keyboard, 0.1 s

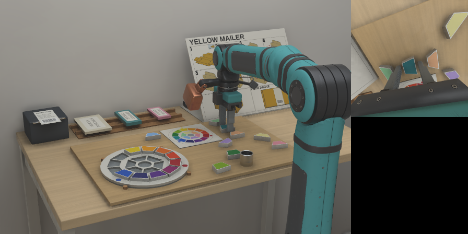R 164 634 1586, 0 100 0, 36 0 -93, 44. Camera 667, 0 36 93, 100 0 0

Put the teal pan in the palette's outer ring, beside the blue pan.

> x40
